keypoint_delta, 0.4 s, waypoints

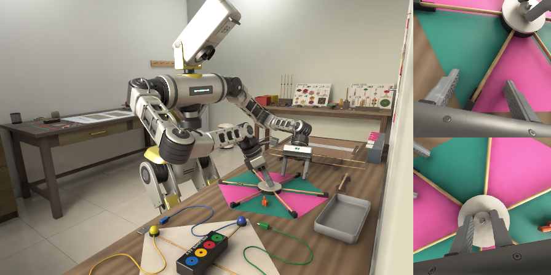R 217 384 864, 47 88 -4, -8 0 -100, 27. L 337 403 961, -31 80 -52, -86 0 51, 72. Base. Camera 419, -1 24 97, 100 3 0

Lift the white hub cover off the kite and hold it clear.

R501488500497500492498500508 L498511501502501502502502503 B500500499
